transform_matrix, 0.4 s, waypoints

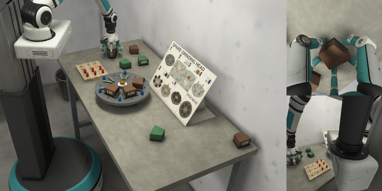R 339 510 35, 0 0 -100, -11 99 0, 80, tips 0 -48 146, 45 -14 147, 28 39 146, -28 38 147, -46 -15 147. Base. Camera 629 -1442 1082, -3 81 -58, 100 5 2
matrix: -0.994 -0.109 -0.002 0.339 -0.109 0.994 0.002 0.510 0.002 0.003 -1.000 0.035; gripper: 0.080; thumb: 0.000 -0.048 0.146; index: 0.045 -0.014 0.147; middle: 0.028 0.039 0.146; ring: -0.028 0.038 0.147; little: -0.046 -0.015 0.147
base: 0.000 0.000 0.000

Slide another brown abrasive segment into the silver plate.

matrix: -0.994 -0.110 -0.001 0.339 -0.110 0.994 0.004 0.510 0.000 0.004 -1.000 0.035; gripper: 0.062; thumb: 0.000 -0.038 0.146; index: 0.035 -0.011 0.147; middle: 0.022 0.030 0.146; ring: -0.021 0.030 0.147; little: -0.035 -0.011 0.147
